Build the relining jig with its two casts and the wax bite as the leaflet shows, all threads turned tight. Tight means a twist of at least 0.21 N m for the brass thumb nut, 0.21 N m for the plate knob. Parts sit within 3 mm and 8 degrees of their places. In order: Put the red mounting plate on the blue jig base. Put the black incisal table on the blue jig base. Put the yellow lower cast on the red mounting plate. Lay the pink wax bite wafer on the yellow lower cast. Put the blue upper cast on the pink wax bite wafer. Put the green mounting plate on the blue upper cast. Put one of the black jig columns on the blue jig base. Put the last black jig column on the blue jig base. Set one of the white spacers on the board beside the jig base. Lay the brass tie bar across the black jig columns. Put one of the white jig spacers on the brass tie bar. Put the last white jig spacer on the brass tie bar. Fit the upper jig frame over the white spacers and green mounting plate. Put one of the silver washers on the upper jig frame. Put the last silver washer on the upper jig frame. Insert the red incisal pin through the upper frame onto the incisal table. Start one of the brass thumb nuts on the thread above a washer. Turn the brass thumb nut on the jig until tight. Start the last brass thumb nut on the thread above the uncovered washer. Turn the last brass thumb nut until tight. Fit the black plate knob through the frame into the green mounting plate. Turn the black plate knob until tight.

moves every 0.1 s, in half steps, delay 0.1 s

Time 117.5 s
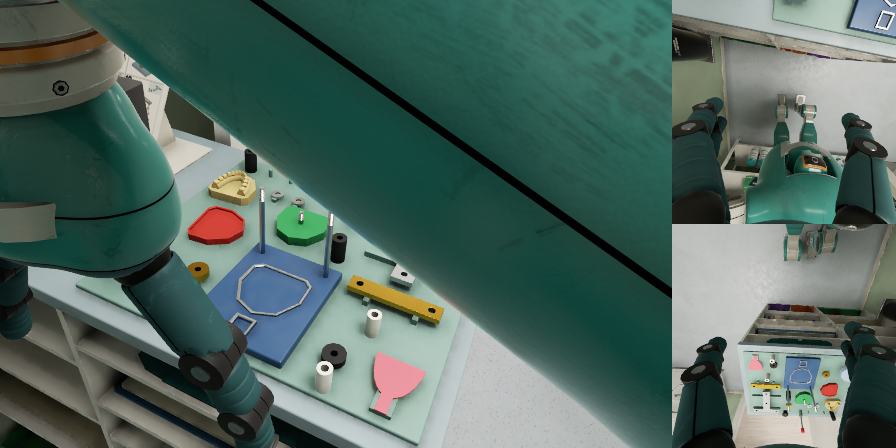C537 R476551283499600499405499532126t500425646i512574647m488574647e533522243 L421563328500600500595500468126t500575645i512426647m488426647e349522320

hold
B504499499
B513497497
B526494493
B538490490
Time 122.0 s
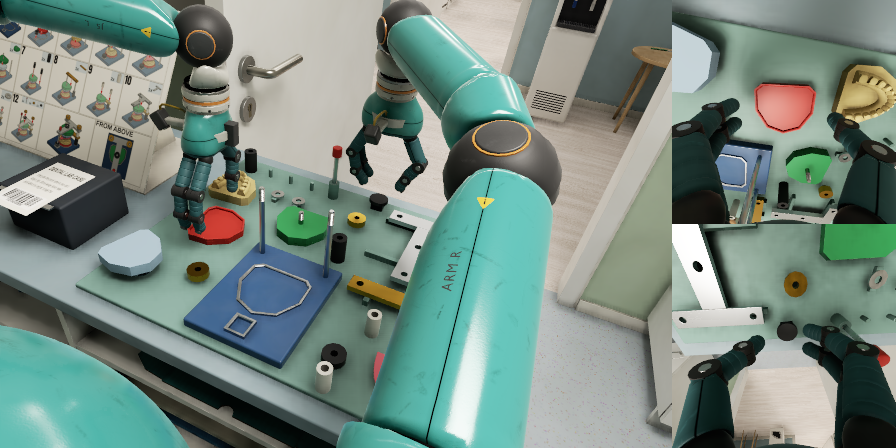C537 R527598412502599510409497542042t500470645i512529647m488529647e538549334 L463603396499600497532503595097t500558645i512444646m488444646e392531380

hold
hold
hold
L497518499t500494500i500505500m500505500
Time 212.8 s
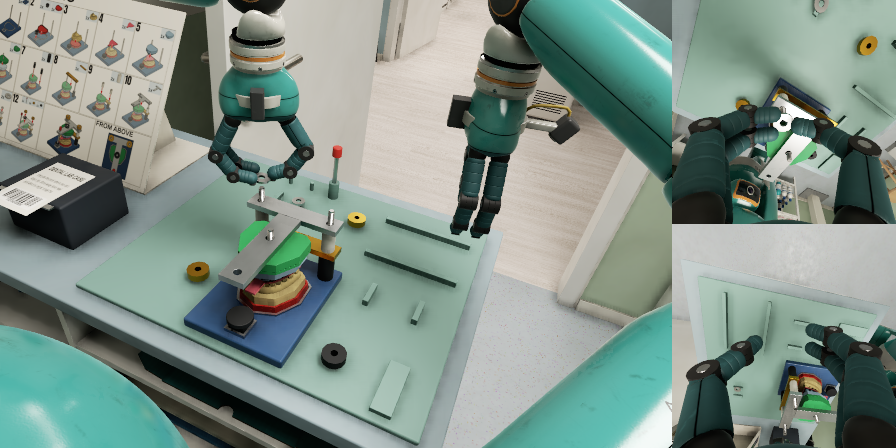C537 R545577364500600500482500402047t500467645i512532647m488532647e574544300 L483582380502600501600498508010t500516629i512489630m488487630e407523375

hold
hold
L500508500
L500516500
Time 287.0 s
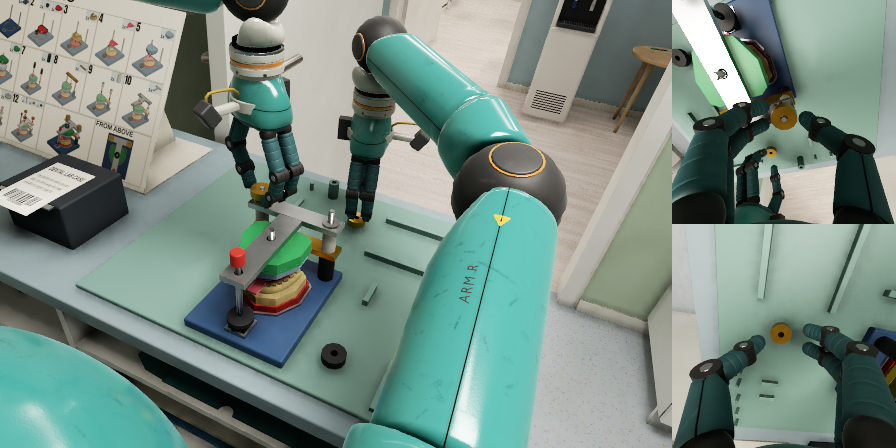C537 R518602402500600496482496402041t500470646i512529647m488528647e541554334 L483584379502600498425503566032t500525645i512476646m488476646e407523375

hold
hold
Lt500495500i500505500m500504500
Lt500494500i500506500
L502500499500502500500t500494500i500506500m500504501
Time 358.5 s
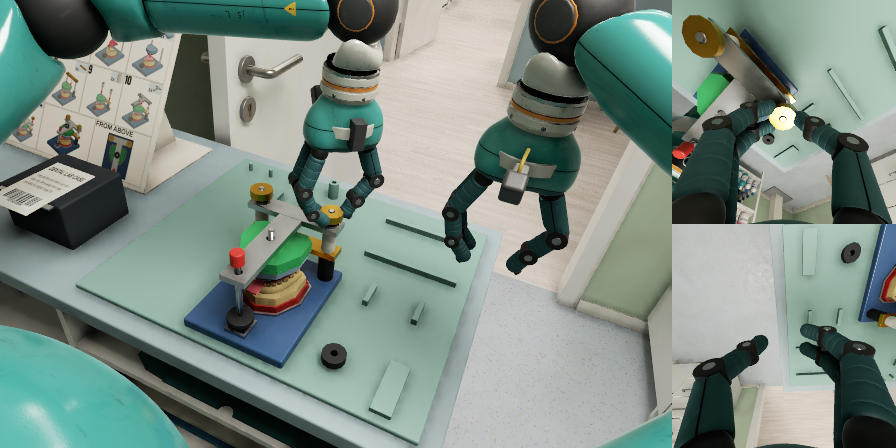C537 R547577344498600500410499543035t500474645i512526647m488525647e582548285 L506584369497600499597503525018t500518644i512483646m488484646e434534375

L499498498500612500500
L499498498500612500500
L499498498499612498500e499512507
L500498500499612498500
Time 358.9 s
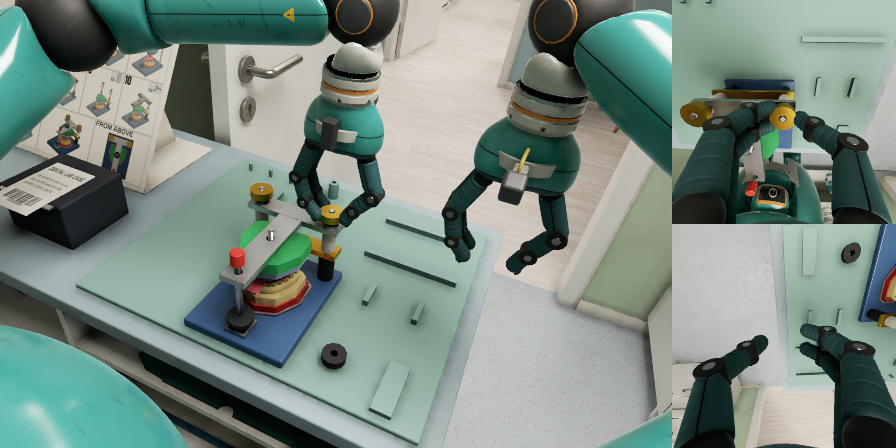C537 R546577344498600500410499543035t500474645i512526647m488525647e582548285 L506584368497600502584504446018t500518644i512483646m488484646e435538377

L498498501500612500500
L498498501500612500500
L498498501500614500500
L500498500500612500500
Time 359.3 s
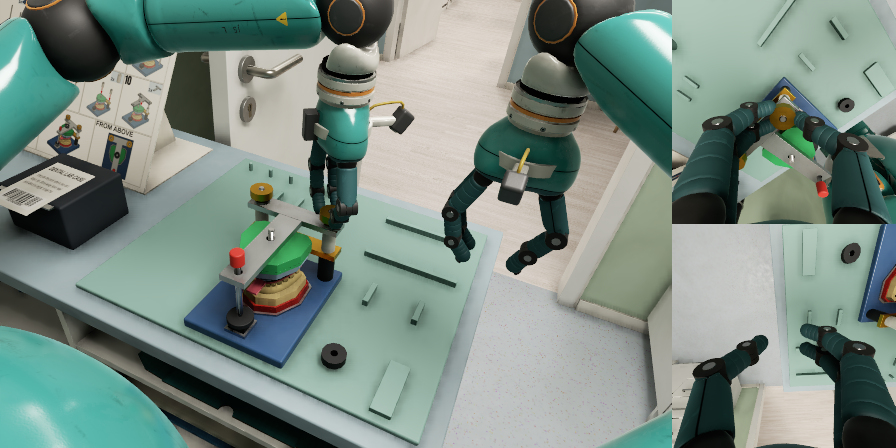C537 R546577344498600500410499543035t500474645i512526647m488525647e582548285 L505584368499600503517503401018t500518644i512483646m488484646e434542379

L500498500500612500500e494500502
L500498500500612500500e489490500
L500498500500614500500
L501498502500610500500
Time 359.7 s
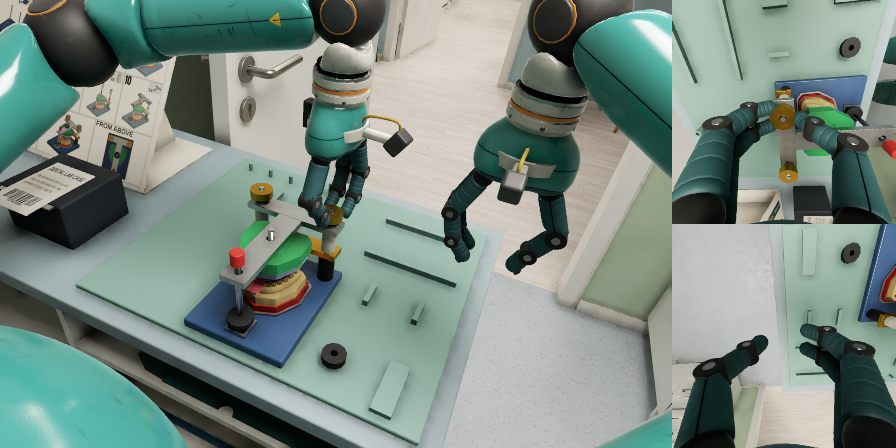C537 R546577344498600500410499543035t500474645i512526647m488525647e582548285 L505584368502600503439503421018t500518644i512483646m488484646e433543380

L501498502500600500500
L500498500500584500500
L500498500500552500500
hold
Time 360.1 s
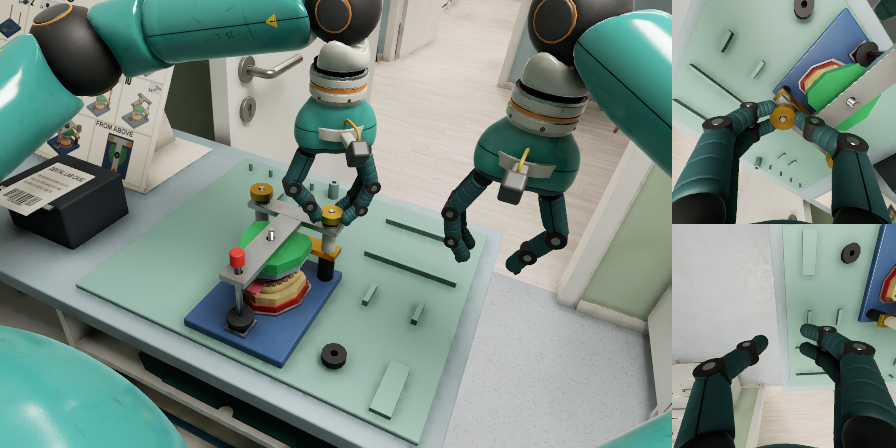C537 R546577344498600500410499543035t500474645i512526647m488525647e582548285 L505584369503600501402503482018t500518644i512483646m488484646e433547381

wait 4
L502496499
hold
hold
Lt500484494i500514495m500512496
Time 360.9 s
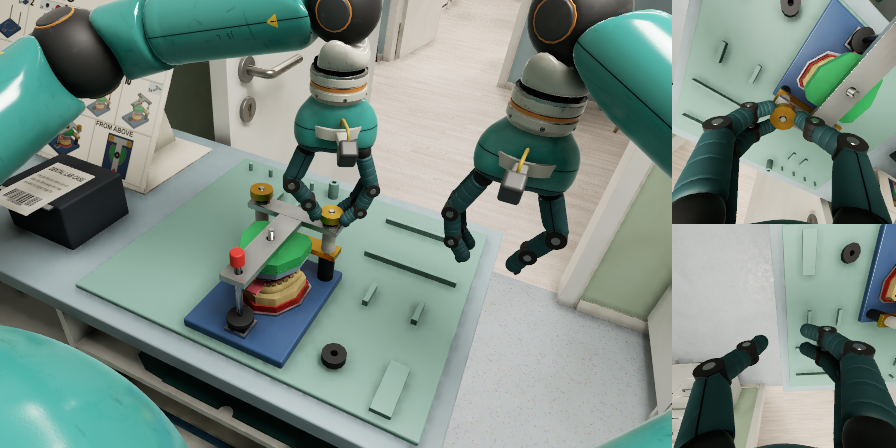C537 R546577344498600500410499543035t500474645i512526647m488525647e582548285 L505584369503600501401503490018t500519644i512483646m488484646e433547382

Lt500501500i500501500m500501500
L502496499500498500500t500501500i500499500m500499500
L500496500500496500500t500502500i500498500m500497500
L500498500500486500500t500502499i500496499m500496499e495490498
L500500500500472500500t500502499
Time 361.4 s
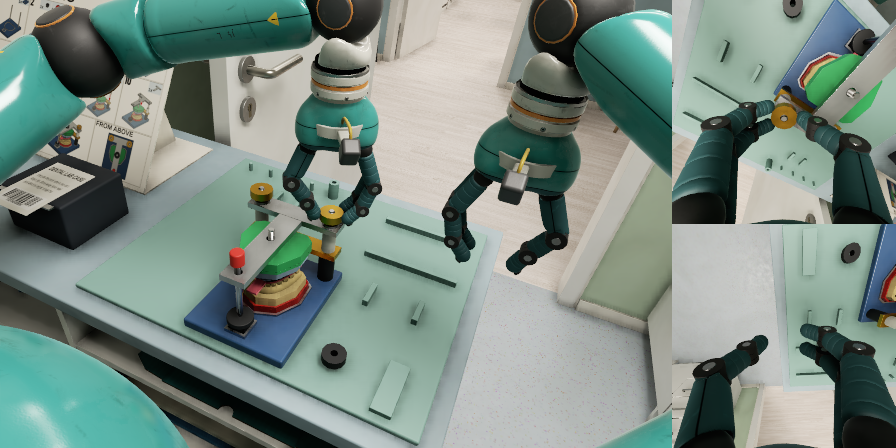C537 R546577344498600500410499543035t500474645i512526647m488525647e582548285 L505583369503600501401503488024t500522645i512481647m488482646e434547381

L499500498500440500500m500498500
L499502498498410501500
L500500500500398500500i500498500m500498500
L500500500500394500500t500500501i500498501m500497501
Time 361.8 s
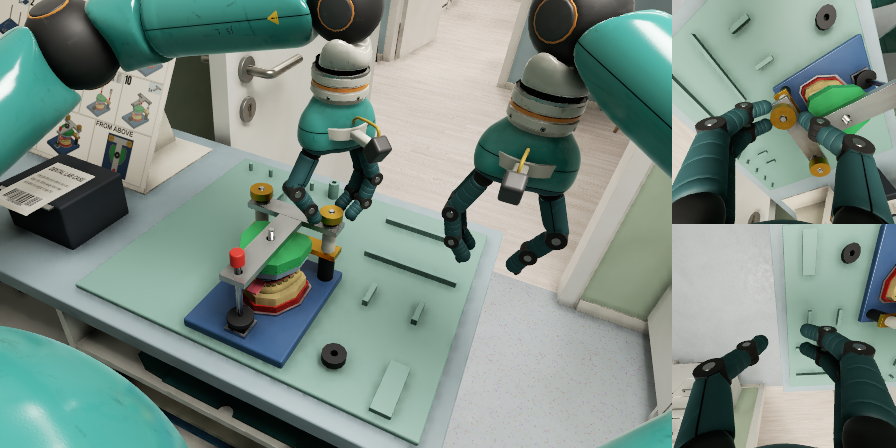C537 R546577344498600500410499543035t500474645i512526647m488525647e582548285 L505583368502600502419503441028t500524644i512478646m488479646e433544381

L501500497500392500500t500501501i500498501e498476490
L502500499500394500500
L502498499500394500500i500499500m500499500
L500500500500394500500m500499500
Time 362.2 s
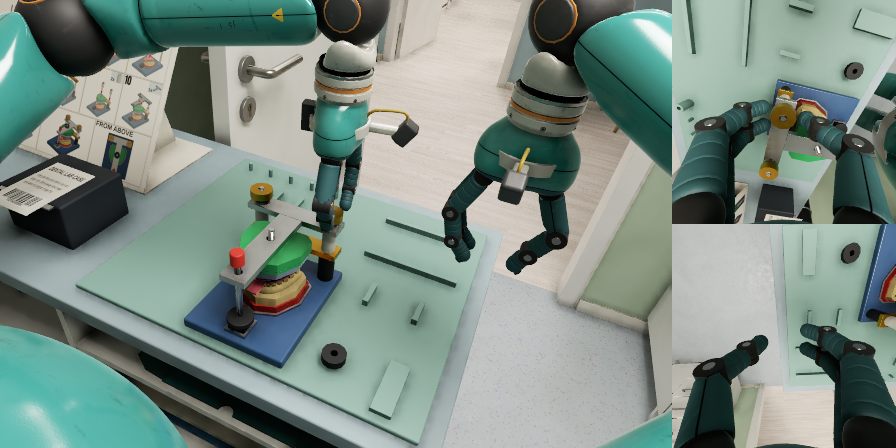C537 R546577344498600500410499543035t500474645i512526647m488525647e582548285 L505583368500600503485503401031t500525645i512476647m488477647e433540379

L500500500500394500500t500501500
L500500500500392500500
L503500501500392500500e502480488
L503502501500392500500
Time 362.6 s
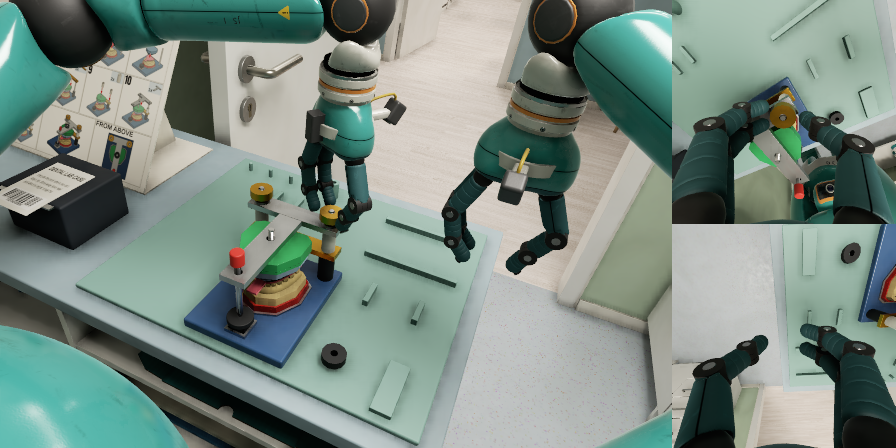C537 R546577344498600500410499543035t500474645i512526647m488525647e582548285 L505583368498600503560503420033t500526645i512476647m488476647e434537377

L501500502500394500500
L501500502500394500500
L500498500500394500500e497476486
L498500501500394500500
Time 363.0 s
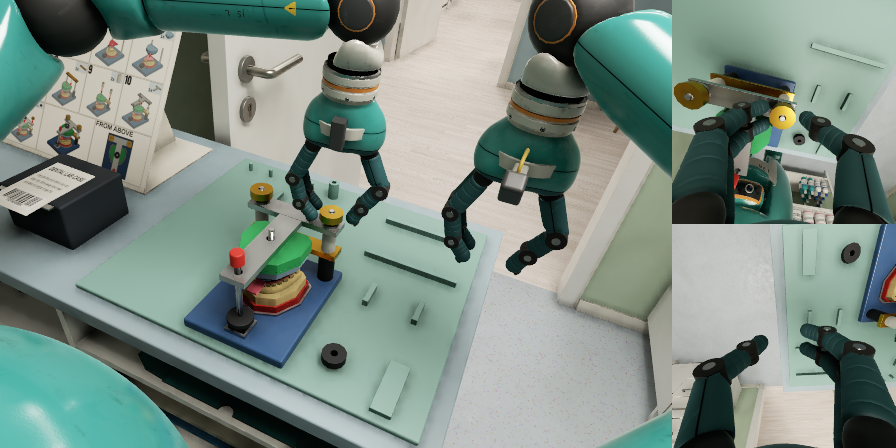C537 R546577344498600500410499543035t500474645i512526647m488525647e582548285 L506583369497600501599503486033t500526645i512476647m488476647e434533375

L498500501500394500500
L501500502500392500500
L501500502500392500500
L498500501500392500500
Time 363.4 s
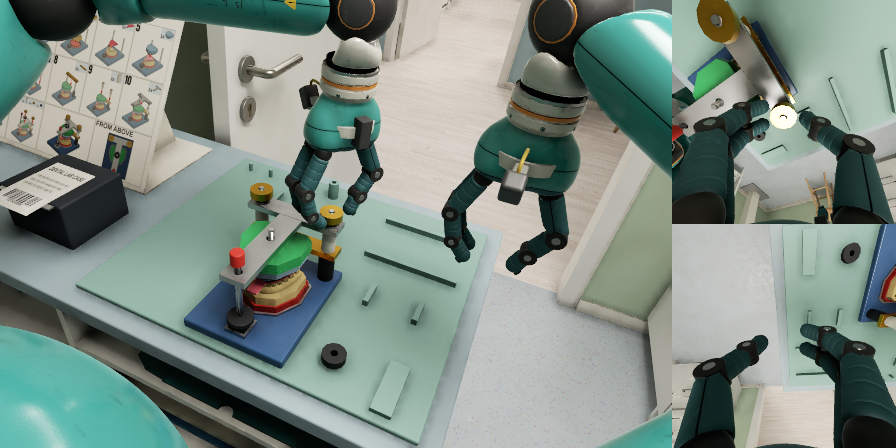C537 R546577344498600500410499543035t500474645i512526647m488525647e582548285 L506583369498600498580503560033t500526645i512476647m488476647e433529372

L498500501500394500500e493474483
L500500500500394500500
L499498498500394500500
L498500501500394500500
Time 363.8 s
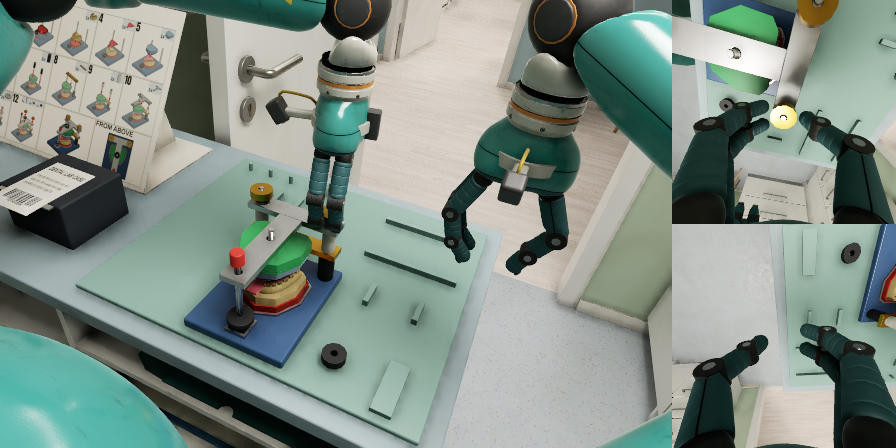C537 R546577344498600500410499543035t500474645i512526647m488525647e582549285 L506583369500600497513503599033t500526645i512476647m488476647e431524369

L498500501500394500500e494490496
L500500500500396500500e494498502
L500500500500404500500e494498502
L497500499500420500500
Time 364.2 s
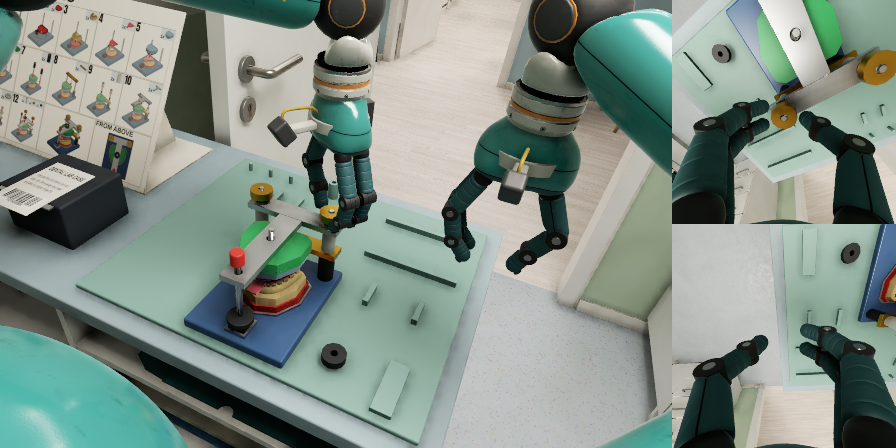C537 R546577344498600500410499543035t500474645i512526647m488525647e582548285 L505583369502600498440503580033t500526645i512476647m488476647e430521368

L499500498500450500500
L500500500
hold
hold
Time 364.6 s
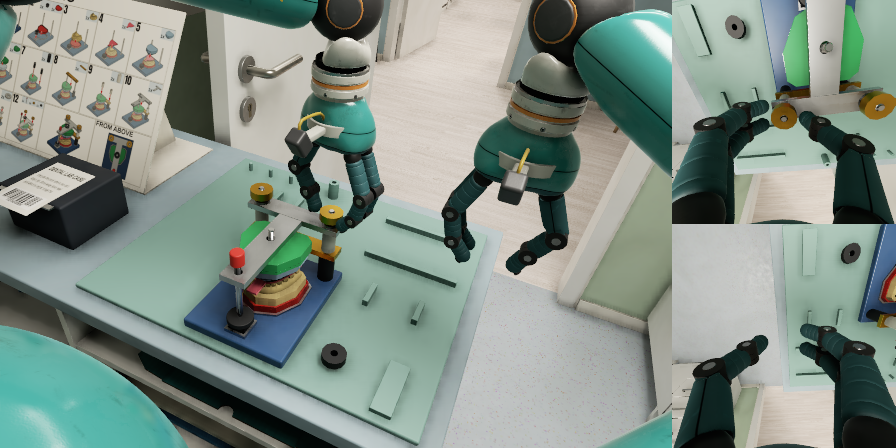C537 R546577344498600500410499543035t500474645i512526647m488525647e582548285 L505583369502600499419503559033t500526645i512476647m488476647e430520367

hold
hold
hold
L500502500
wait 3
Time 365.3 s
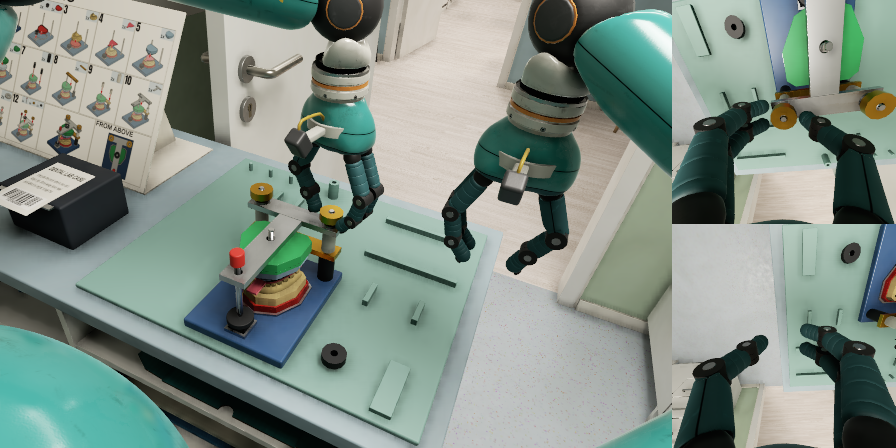C537 R546577344498600500410499543035t500474645i512526647m488525647e582548285 L505584369502600499419503559033t500526645i512476646m488476647e429520367

Lt500492500i500505500m500505500
Lt500490500
L500500500500502500500t500496500i500505500m500505500
L500500500500504500500t500502500i500505500m500505500
L502500499500512500500t500494498i500504499m500504499
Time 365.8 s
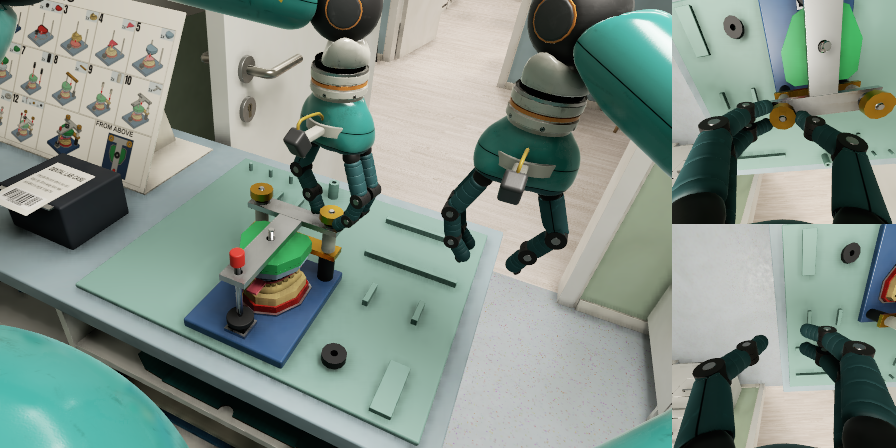C537 R546577344499600500410499543035t500474645i512526647m488525647e582548285 L505584369502600499420503560023t500521646i512480647m488481647e429520367

L500500500500524500500t500479492i500513495m500513495
L500500500500556500500t500468484i500521491m500521491
L502500499500588500500t500466481i500524489m500524489
L504498498498604501500m500525489
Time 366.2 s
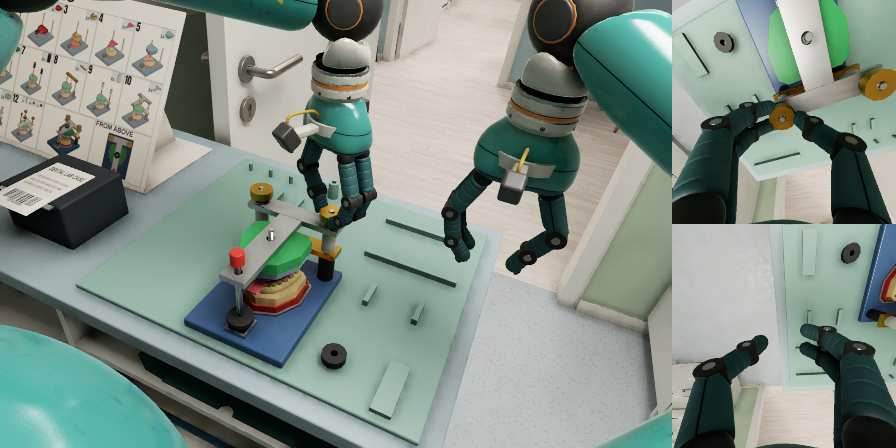C537 R546577344499600500410499543035t500474645i512526647m488525647e582548285 L505584369502600498441502581018t500518645i512483646m488483646e429522369

L504498498500608500500t500469483m500524489
L503498497500608500500
L501498497500606500500i500523490
L501498497500606500500e507518508
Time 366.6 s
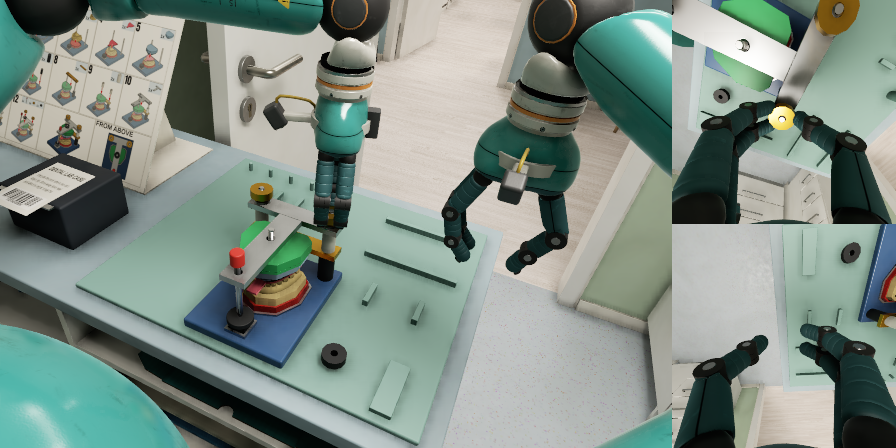C537 R546577344498600500410499543035t500474645i512526647m488525647e582548285 L505584369499600497516503599018t500517645i512483646m488483646e431528373

L500498496500606500500
L500498496500608500500
L500498496500608500500
L498498496500608500500
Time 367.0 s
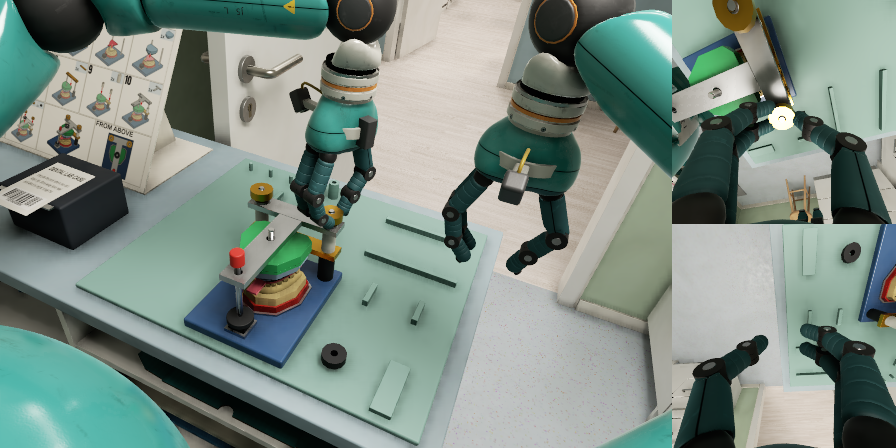C537 R547577344498600500410499543035t500474645i512526647m488525647e582548285 L506584369498600498581503559018t500517645i512483646m488483646e433532375

L498498496500606500500e504512505
L499498498500606500500
L497498499500606500500
L497498499500606500500
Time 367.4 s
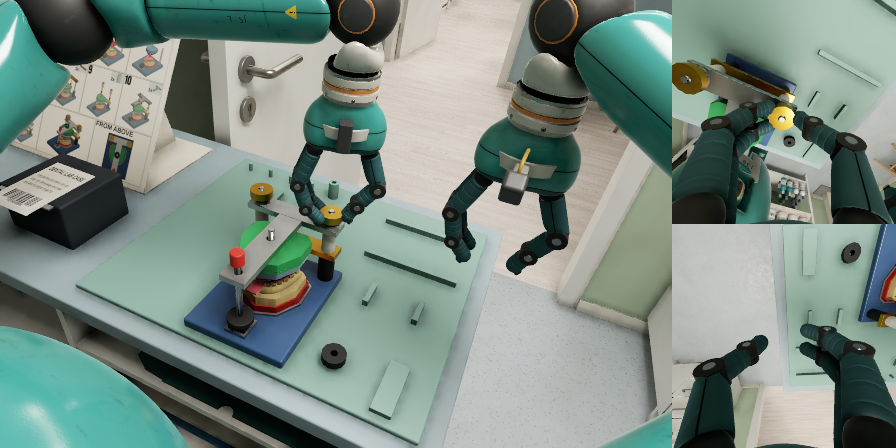C537 R547577344498600500410499543035t500474645i512526647m488525647e582549285 L506584369497600500599503485018t500517645i512483646m488483646e434536376

L497498499500606500500
L497498499500606500500
L498498501500606500500e496510506
L498498501500596500500
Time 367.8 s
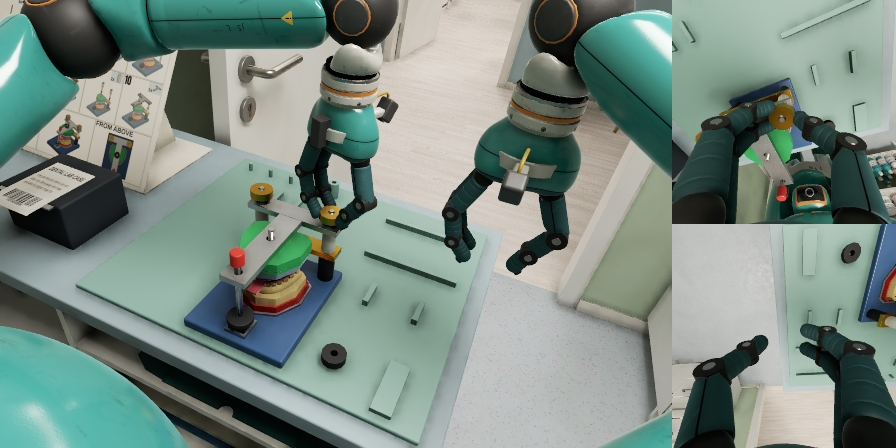C537 R546577344498600500410499543035t500474645i512526647m488525647e582548285 L506584368498600502559503420018t500517645i512483646m488483646e435540378

L498498501502580499500
L499498503500548500500
L499498503499518498500t500470484
hold
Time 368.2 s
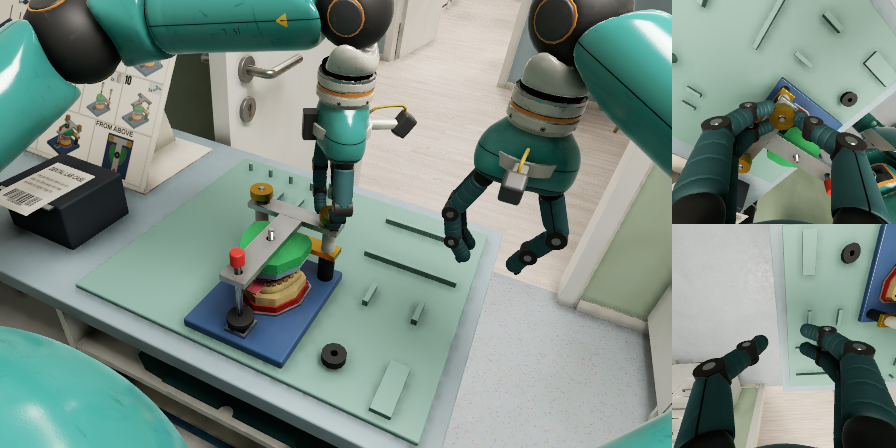C537 R546577344498600500410499543035t500474645i512526647m488525647e582548285 L505584368499600503516503401018t500517645i512483646m488483646e434542379

L501498502500500500500
hold
hold
L499498503500540500500
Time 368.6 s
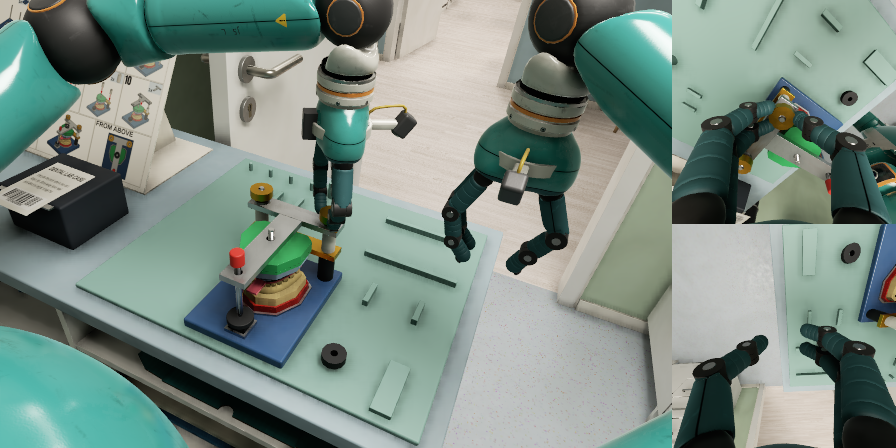C537 R546577344498600500410499543035t500474645i512526647m488525647e582548285 L505584368499600503515503401018t500517645i512483646m488483646e434542379

L499498503500574500500
L499498503500556500500
L501498502500522500500
hold
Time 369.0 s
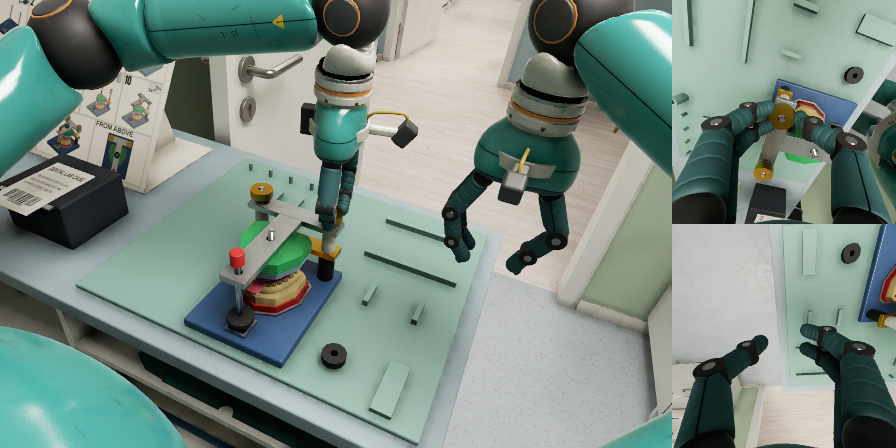C537 R546577344498600500410499543035t500474645i512526647m488525647e582548285 L505584368500600503480503402018t500518645i512483646m488483646e434544380

hold
L501498502499516498500
L501498502499530498500
L501498502500524500500
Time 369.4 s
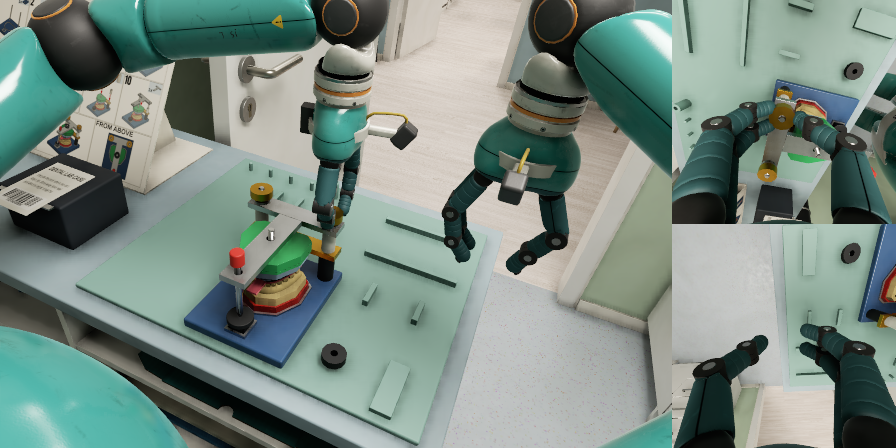C537 R546577344498600500410499543035t500474645i512526647m488525647e582548285 L505584368501600503472503404018t500517645i512483646m488483646e434544380

hold
hold
L501498502502514499500
L501498502502526499500e497488497
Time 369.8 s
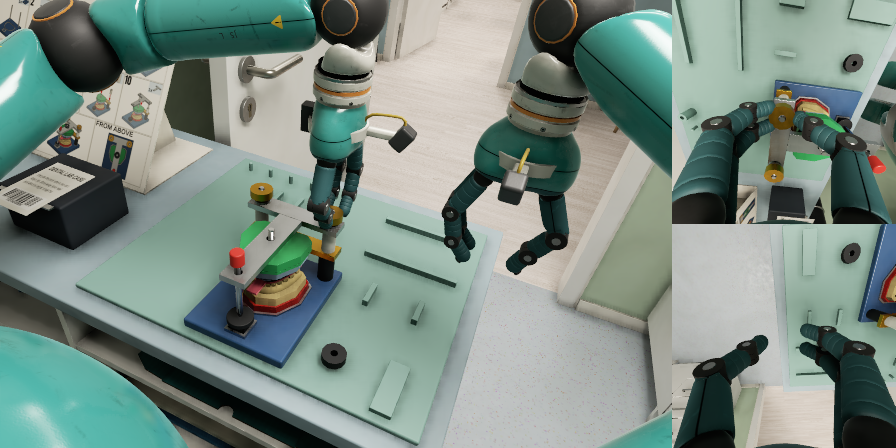C537 R546577344498600500410499543035t500474645i512526647m488525647e582548285 L505584368501600503465503406018t500518645i512483646m488483646e434545380

L501498502500520500500
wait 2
L503498501t500477489i500518493m500517493
Lt500492497i500506498m500506498
Lt500501500i500499500m500499500
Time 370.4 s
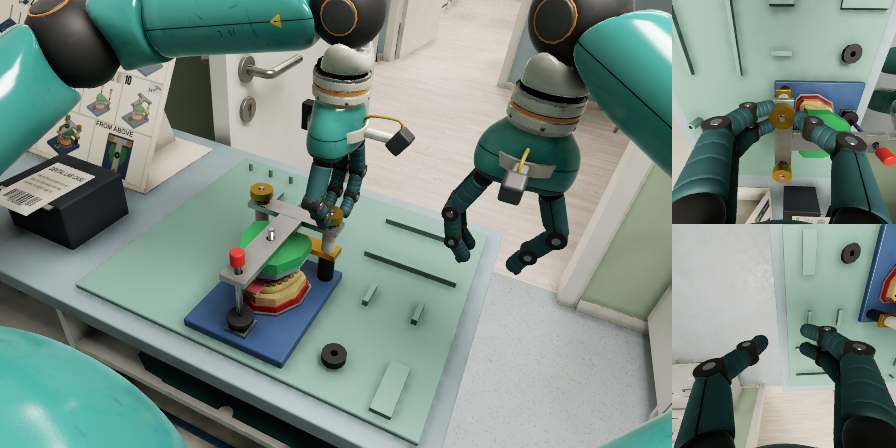C537 R546577344499600500410499543035t500474645i512526647m488525647e582548285 L505584368501600503455503411018t500518645i512482646m488483646e434543380

Lt500502500i500498500m500498500
Lt500502500i500497500m500497500
Lt500503500i500496500m500496500
Lt500509500i500492500m500490500
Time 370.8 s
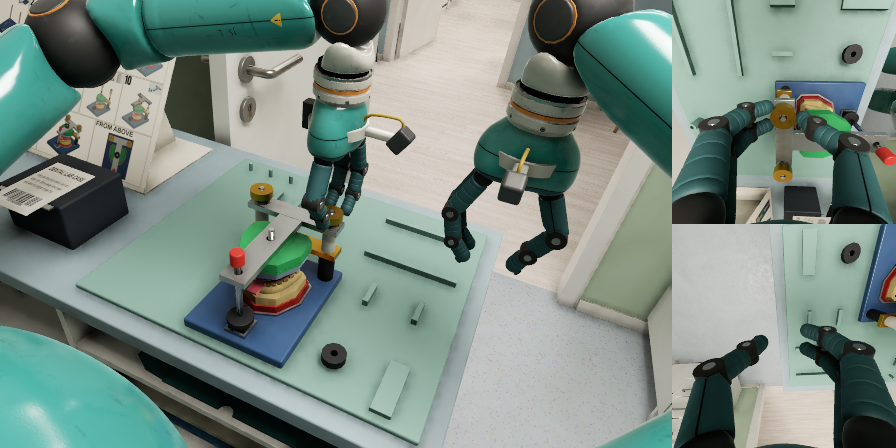C537 R546577344498600500410499543035t500474645i512526647m488525647e582548285 L505584368501600503455503411025t500522645i512480646m488480646e434543380

Li500493500m500490500
Lt500505500i500495500m500494500
hold
hold
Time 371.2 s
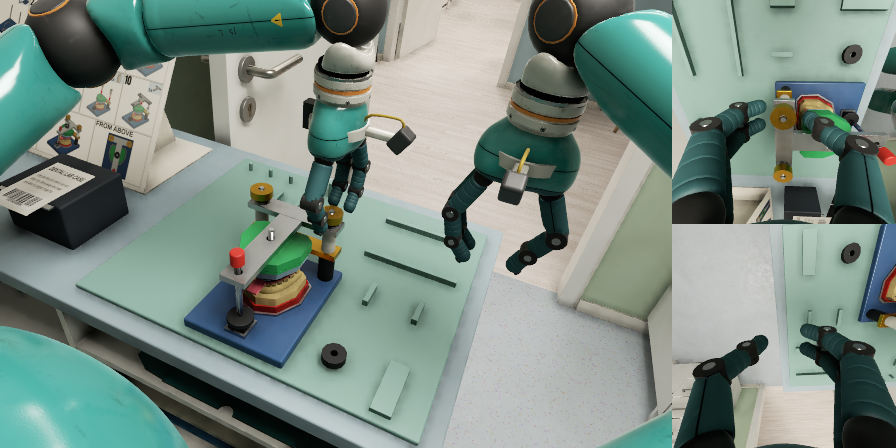C537 R546577344498600500410499543035t500474645i512526647m488525647e582548285 L505584368501600503454503411041t500530645i512472646m488471646e434543380

Li500499500
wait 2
L500498500
L500484500500498500500
L499466498499492498500e497464486
L500462489499466498500e494450479
L501466482499436498500
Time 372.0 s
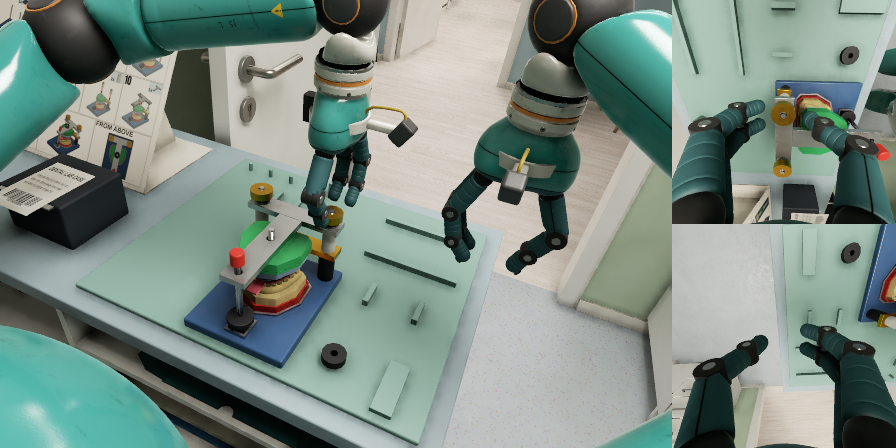C537 R546577344498600500410499543035t500474645i512526647m488525647e582548285 L505580368501600503457503410041t500530645i512471646m488471646e433540379

L503480475497412499500
L504492472497400499500
L503502471497396499500
L502504469497394497500e496472484
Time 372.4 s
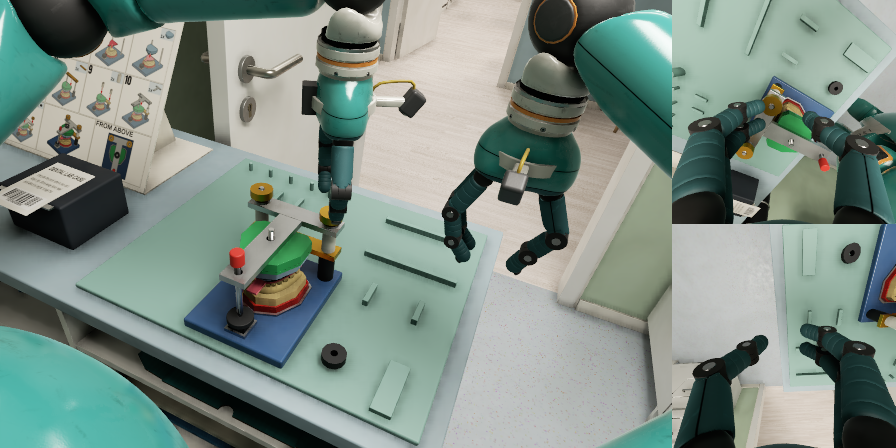C537 R546577344498600500410499543035t500474645i512526647m488525647e582549285 L506576364501600502514502401041t500530645i512471646m488471646e434533375

L501508471497394497500e497476486
L502510473497396499500e503486490
L503516471496394500500e504488490
L503518471496394500500
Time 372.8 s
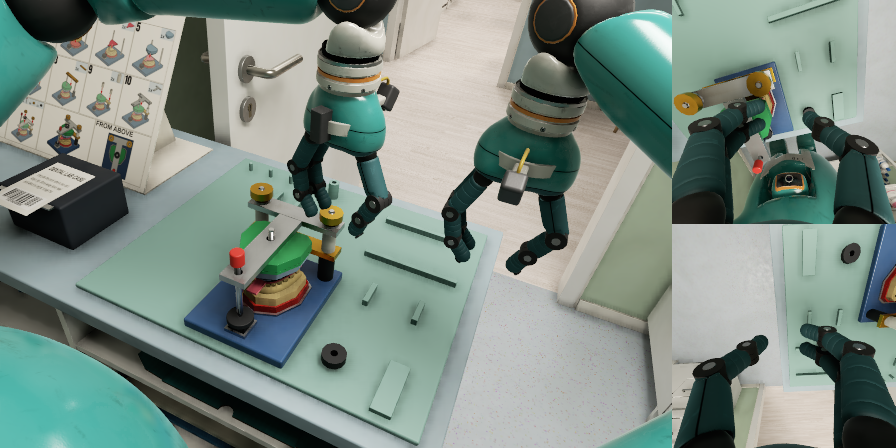C537 R546577344498600500410499543035t500474645i512526647m488525647e582548285 L506577357501600501580500440041t500530645i512471646m488471646e433529372

L501522471498394501500
L503522471498394501500
L503526471496394502500
L503528471496396502500e504476477
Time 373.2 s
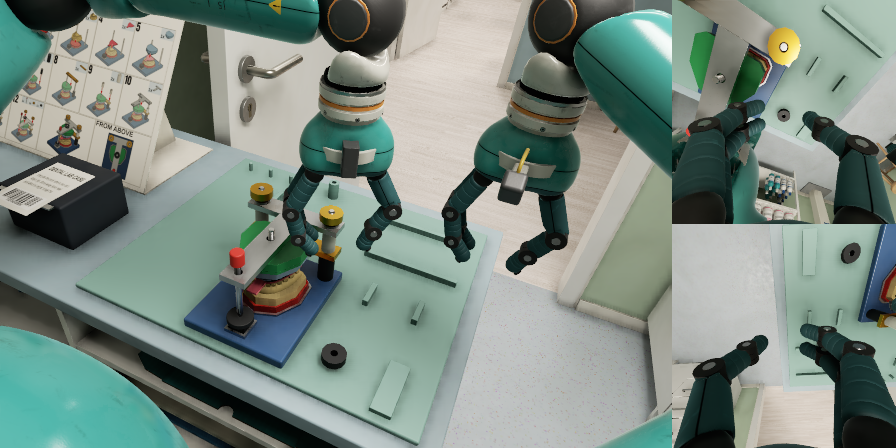C537 R546577344498600500410499543035t500474645i512526647m488525647e582548285 L507582351501600500599499513041t500530645i512471646m488471646e434525369

L501530471498396501500e505482481
L501532471498394501500e509502496
L502538473496394502500e512504497
L504542472496396502500e514508498
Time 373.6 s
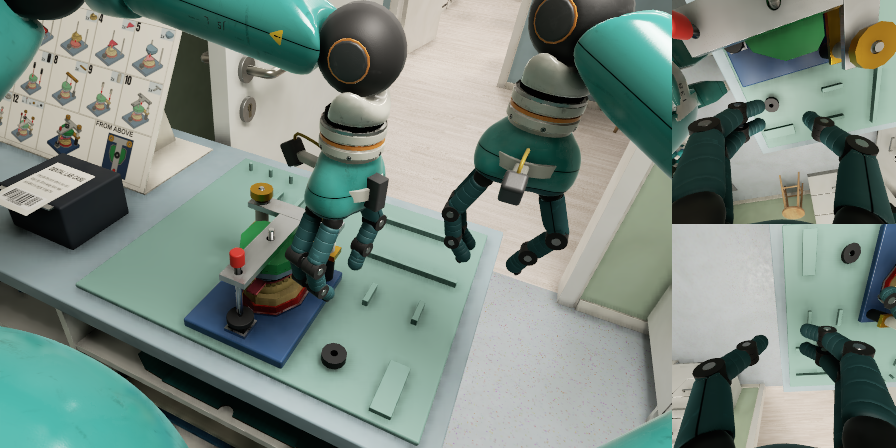C537 R546577344498600500410499543035t500474645i512526647m488525647e582549285 L507588344501600499561500579041t500530645i512471646m488471646e436522366

L503544471499398503500e517504493
L502548473499400503500e517508495
L502540480498420501500e514510498
L501530487498446501500e511508500
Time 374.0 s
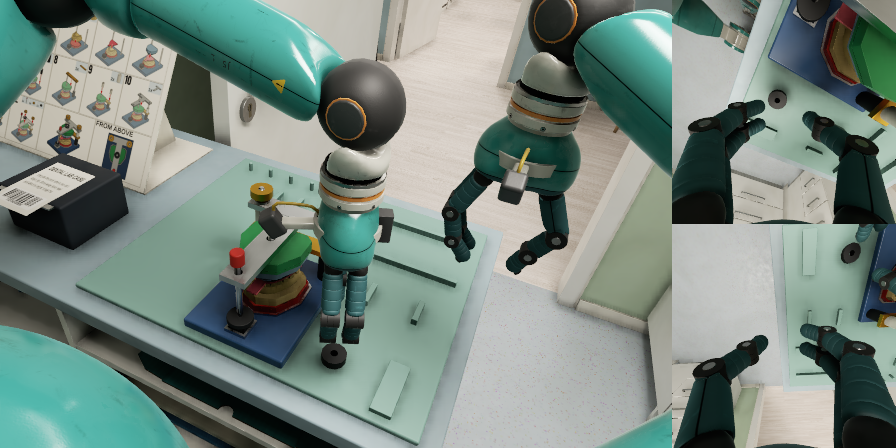C537 R546577344498600500410499543035t500474645i512526647m488525647e582548285 L508598338501600498490502599041t500530645i512471646m488471646e439523364

L500516494498472501500
hold
hold
hold
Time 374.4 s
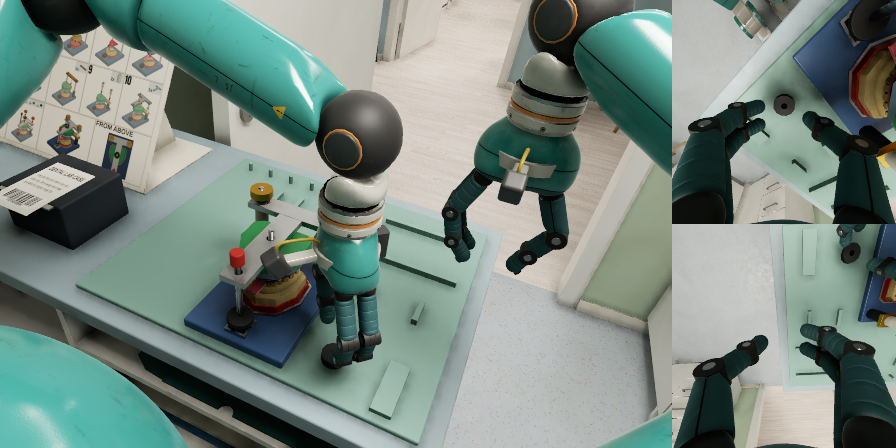C537 R546577344498600500410499543035t500474645i512526647m488525647e582548285 L508602337501600497465503594041t500530645i512471646m488471646e441525364

L500516500t500495500i500504500m500505500
L499532498
L499536498t500495500i500504500
L499528498t500495500i500504500m500504500
